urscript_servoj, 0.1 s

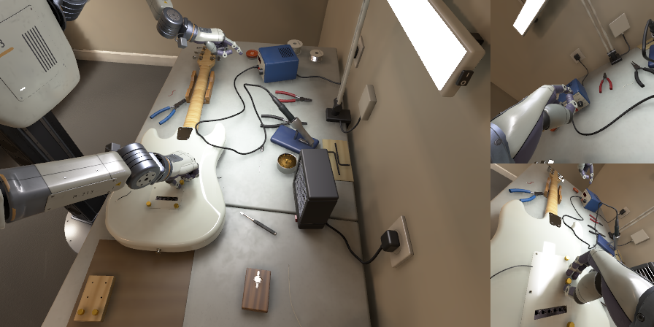R joints 101 33 -127 104 108 -23 -23, 491 -50 82, 0 0 -100, 21 98 0, 17, tips 15 31 125, 23 63 125, 6 63 125, -10 40 66, -21 39 60. L joints 41 99 -72 135 5 -63 106, 429 465 138, 32 20 -93, -79 -48 -37, 0, tips 33 -78 94, 29 -110 121, 5 -40 64, -10 -37 59, -22 -37 54. Torso joints 640. Base. Camera 791 -405 716, -19 58 -79, 95 31 0
servoj([1.7648, 0.5826, -2.2117, 1.8228, 1.8823, -0.3934, -0.3993]) # right
rq_move(210) # right
set_thumb([0.015, 0.031, 0.125]) # right
set_index([0.023, 0.063, 0.125]) # right
set_middle([0.006, 0.063, 0.125]) # right
set_ring([-0.010, 0.040, 0.066]) # right
set_little([-0.021, 0.039, 0.060]) # right
servoj([0.7105, 1.7216, -1.2646, 2.3571, 0.0796, -1.1060, 1.8557]) # left
rq_move(255) # left
set_thumb([0.033, -0.078, 0.094]) # left
set_index([0.029, -0.110, 0.121]) # left
set_middle([0.005, -0.040, 0.064]) # left
set_ring([-0.010, -0.037, 0.059]) # left
set_little([-0.022, -0.037, 0.054]) # left
set_torso([0.640])
set_base([0.000, 0.000, 0.0000])

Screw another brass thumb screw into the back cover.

servoj([1.6830, 0.6163, -2.0990, 1.7888, 1.9329, -0.5045, -0.5733]) # right
set_thumb([0.015, 0.030, 0.125]) # right
set_index([0.024, 0.064, 0.125]) # right
servoj([0.7098, 1.7211, -1.2656, 2.3561, 0.0778, -1.1054, 1.8571]) # left
set_thumb([0.033, -0.078, 0.095]) # left
set_index([0.029, -0.111, 0.121]) # left
set_base([0.000, 0.000, -0.0003])
